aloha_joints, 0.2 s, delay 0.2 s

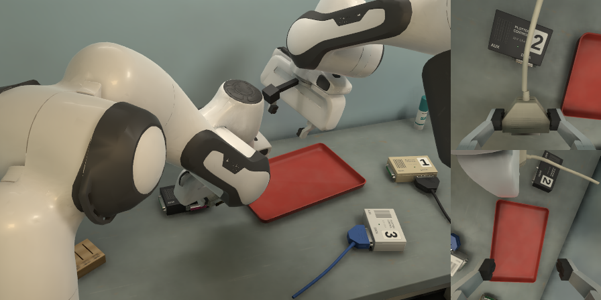R joints 24 -2 -13 127 23 52 -110, 578 -216 195, 3 33 -94, 95 28 12, 80. L joints 22 16 21 120 -27 40 -103, 514 -34 96, 23 5 -97, 25 -97 1, 54. Camera -302 307 855, 74 -32 -59, -38 -93 3
[0.383, 0.280, 0.373, 2.100, -0.474, 0.695, -1.797, 0.68, 0.425, -0.041, -0.236, 2.221, 0.404, 0.910, -1.926, 1.00]

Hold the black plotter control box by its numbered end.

[0.373, 0.237, 0.289, 2.140, -0.441, 0.778, -1.440, 0.55, 0.480, 0.090, -0.169, 2.175, 0.491, 0.800, -1.757, 1.00]
